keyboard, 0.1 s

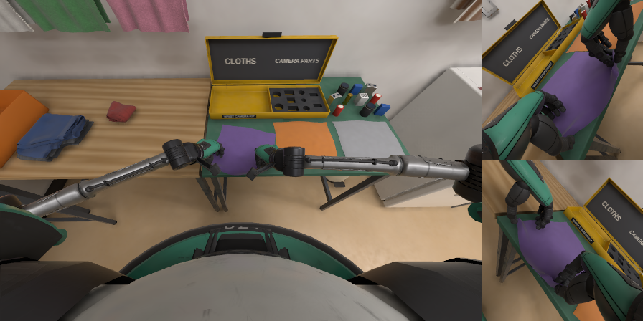R 75 535 281, 0 100 -1, -38 1 93, 0, tips 15 37 125, 21 51 126, 4 52 125, -13 47 122, -27 49 110. L -100 543 310, 1 100 3, -48 4 -88, 48, tips 15 -15 124, 21 -78 125, 4 -78 125, -13 -79 122, -28 -81 109. Base. Head 0 57. Camera 567, 0 87 50, 100 0 0

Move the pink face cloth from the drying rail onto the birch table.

L> f2
